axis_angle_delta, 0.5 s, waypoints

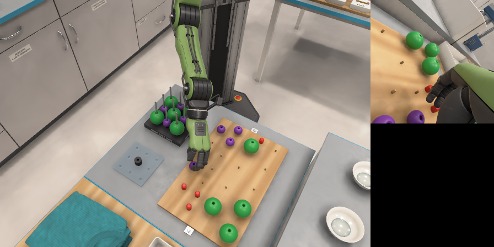R 611 -391 51, 10 -31 -94, 99 -9 13, 39, tips 15 20 125, 24 74 125, 7 74 125, -10 40 66. Base. Camera 1054 -571 843, -59 20 -79, 33 94 0

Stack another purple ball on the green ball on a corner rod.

position: 0.0 -0.2 -2.5; rotation: -0.15 -0.48 0.86 1.2; gripper: 3.8; thumb: 0.0 0.0 0.0; index: 0.0 0.0 0.1; middle: 0.0 0.0 0.0; ring: 0.0 0.0 -0.1
base: 0.0 0.0 0.0
